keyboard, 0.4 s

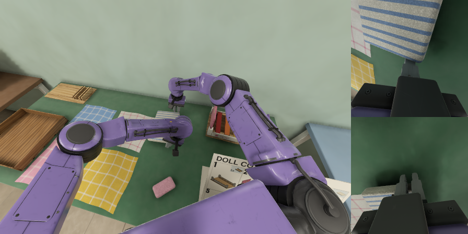R 8 640 550, 0 100 1, 98 1 -21, 13. L -41 640 312, -34 94 7, 92 34 -20, 0. Base. Head -18 52. Camera 687, 0 79 62, 100 0 0

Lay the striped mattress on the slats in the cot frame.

R> r10 s1 L> r10 w1
